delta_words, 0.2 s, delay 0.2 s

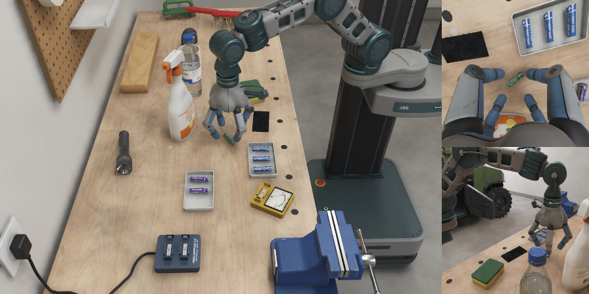R -4 778 938, 0 100 0, -87 0 -50, 63, tips 0 -41 157, 41 0 157, 0 41 158, -41 0 158. Camera 826, -2 67 74, 100 3 0

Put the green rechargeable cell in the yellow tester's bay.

R down 27 near 1 open 1i500500500m500501500r499500500
